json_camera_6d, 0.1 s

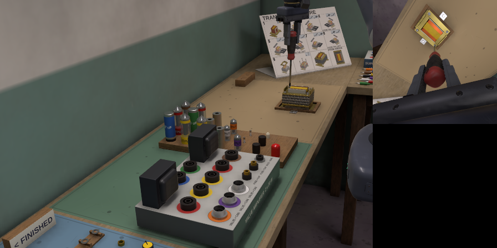R 374 -296 1473, 5 92 39, -86 24 -45, 32. Base. Camera 1329, -7 -93 -37
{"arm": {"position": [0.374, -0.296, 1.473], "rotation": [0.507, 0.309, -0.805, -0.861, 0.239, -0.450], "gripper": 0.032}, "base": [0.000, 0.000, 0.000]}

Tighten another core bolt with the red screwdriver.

{"arm": {"position": [0.374, -0.301, 1.472], "rotation": [0.846, 0.166, -0.507, -0.531, 0.344, -0.774], "gripper": 0.023}, "base": [0.000, 0.000, 0.000]}
